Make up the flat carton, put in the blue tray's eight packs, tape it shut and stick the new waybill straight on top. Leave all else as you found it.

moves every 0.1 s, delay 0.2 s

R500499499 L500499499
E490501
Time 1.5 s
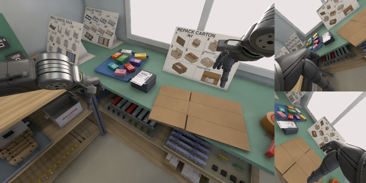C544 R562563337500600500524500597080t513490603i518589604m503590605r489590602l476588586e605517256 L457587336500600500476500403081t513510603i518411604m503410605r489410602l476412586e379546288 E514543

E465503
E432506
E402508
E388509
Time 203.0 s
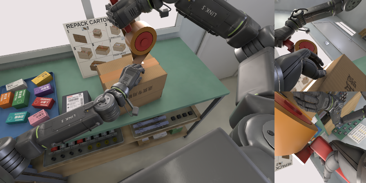C553 R473548363431523568445544429002t478509596i513524572m504524568r491520565l485523569e579554326 L499596344539561569470579446012t513472604i517448605m503447605r489447602l477445592e408593267 E474553

R474506487500500500500 Lt495528500
R474506487501499499500
R474506487501500499500
R474505487501500499500
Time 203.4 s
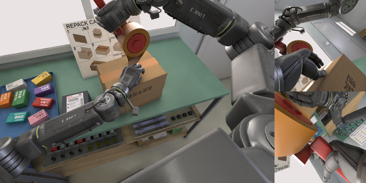C553 R466550360432525569447547430002t478509597i513523572m504524567r491520565l485523569e573553329 L499596344539561569470579446012t512472603i517448605m503447605r489447602l477445592e408593267 E474553

R474506487501500500500 Lt496529501
R474505487501500500500
R474506487501500500500
R474506487500500499500e482498506
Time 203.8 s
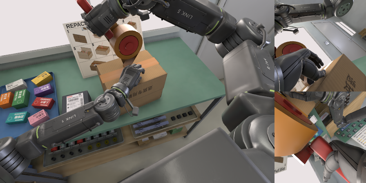C553 R458550356433526569449551431002t478509597i513523572m504524567r491520565l485523569e566552332 L499596344539561569470579446012t513472603i517448605m503447605r489447602l477445592e408593266 E474553

R474506487500500499500 Lt496530502
R474505487500500499500
R475506487501500499500
R475506487501500499500
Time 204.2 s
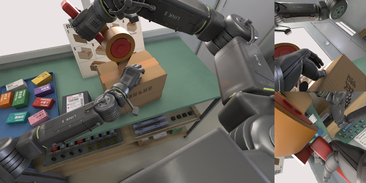C553 R451552352434528569451554432002t478509597i513523572m504524567r491520565l485523569e559550334 L499597344539561569470579446012t513472604i517448605m503447605r489447602l477445592e408593266 E474553

R475506487501500500500 Lt496531500
R475505487501500500500
R475506487501500499500 Lt496530500
R475506488501500499500 Lt497530500
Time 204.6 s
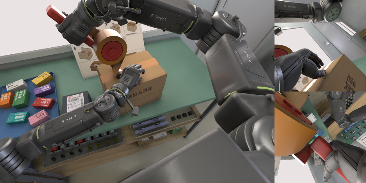C553 R443553349435529570453557433002t478509597i513523572m504524567r491520565l485523569e551549336 L499597344539561569470579446012t513472604i517448605m503447605r489447602l477445592e408593266 E474553

R475505488501500499500 Lt497529500
R475505488501500499500
R475505487501500499500
R475505487501500499500e477496499
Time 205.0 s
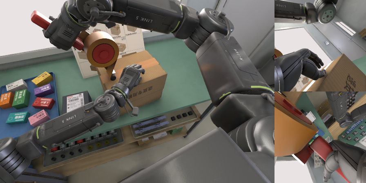C553 R436554345436530571456561434002t478509597i513523572m504524567r491520565l485523569e543547336 L499597344539561569470579446012t513472603i517448605m503447605r489447602l477445592e408593266 E474553

R475505486501500498500
R474506486502500496500
R474508486504500492500 Lt496530502
R475509487505500491500
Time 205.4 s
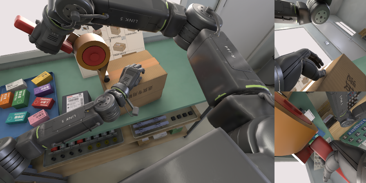C553 R427555341438532571459565436002t478509597i513523572m504524568r491520565l485523569e532544336 L499596344539561569470579446012t513472603i517448605m503447605r489447602l477445592e408593266 E474553

R483507490504500493500
R491502495 Lt496531501
Rt497513498l508499493
hold
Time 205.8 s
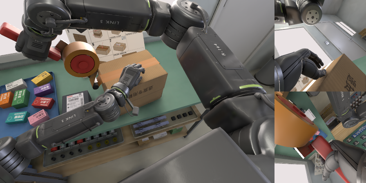C553 R422558338440534573464570438001t480511598i514525573m504525568r492520565l486523568e525542334 L499596344539561569471579446011t514471604i517448605m503447605r489447602l477445592e409593266 E474553

Rt496512498 Lt495531500
Lt495531500
Rt495510497
hold
R500500500
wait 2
